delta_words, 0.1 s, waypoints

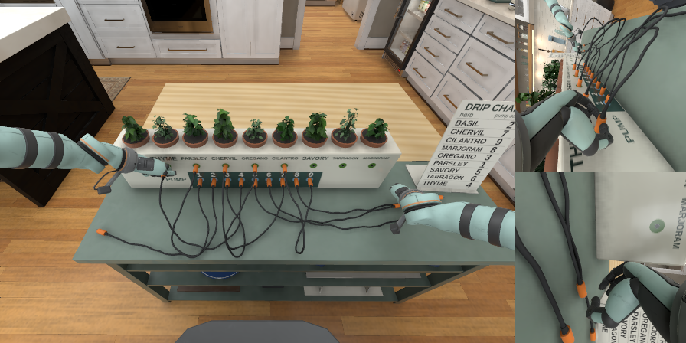R 462 598 393, 62 77 15, -23 0 97, 8, tips 15 25 90, 15 54 92, 6 37 62. L -278 523 436, -1 89 46, -100 0 -3, 3, tips 15 -28 90, 15 -49 91, 5 -38 52. Base. Head 0 45. Camera 1412, 0 76 65, 100 0 0

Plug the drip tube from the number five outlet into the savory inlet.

R left 3 down 11 near 1 tipaway 0 open 1t500501500i500499500m500500499 L right 4 up 2 away 3 ccw 1 close 3t501494498i501506497m500500501 B500501500 E497497
